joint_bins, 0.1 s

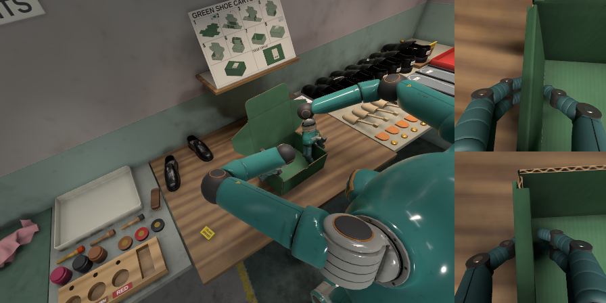R joints 93 43 -93 76 112 -83 -46, 447 -142 28, -40 -1 -92, -7 100 2, 20, tips 0 -20 145, 12 18 146, -12 18 146. L joints 87 47 -88 110 -130 76 6, 501 102 36, 45 6 -89, 9 -100 -2, 24, tips 0 27 145, 12 -14 146, -12 -14 146. Torso joints 465. Base. Camera -28 460 824, 67 -26 -70, -48 -87 -14

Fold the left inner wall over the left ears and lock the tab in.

128 128 128 128 128 128 128 41 128 128 128 128 128 128 128 128 128 127 127 127 127 127 127 128 39 128 128 128 128 128 128 128 128 128 128 128 128 128
